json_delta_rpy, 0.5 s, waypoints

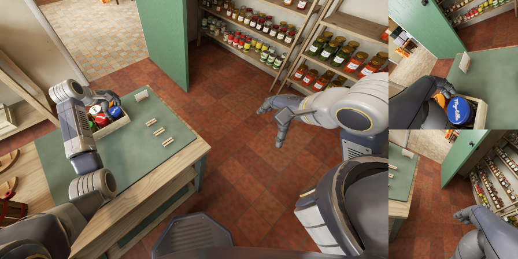R 329 -274 1049, 0 0 -100, 100 0 0, 96, tips 15 -12 123, 21 106 124, 4 106 125, -13 107 122, -28 104 102. L 644 254 873, 0 0 -100, -96 26 0, 66, tips 15 -6 124, 24 -87 125, 6 -87 125, -10 -40 62, -22 -40 56. Base. Camera 103 -14 1429, 55 -10 -83, -18 -98 0

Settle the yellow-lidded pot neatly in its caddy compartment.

{"right": {"position": {"x": -0.1, "y": 0.1, "z": 0.1}, "rotation": {"roll": 0.0, "pitch": -0.1, "yaw": 0.0}}, "left": {"position": {"x": 0.0, "y": -0.3, "z": 9.4}, "thumb": {"thumb_x": 0.1, "thumb_y": 0.2, "thumb_z": 0.0}, "index": {"index_x": -0.1, "index_y": 0.3, "index_z": 0.0}, "middle": {"middle_x": 0.0, "middle_y": -0.3, "middle_z": 0.0}, "ring": {"ring_x": 0.0, "ring_y": 0.1, "ring_z": 3.3}, "little": {"little_x": 0.4, "little_y": 0.4, "little_z": 2.9}}}
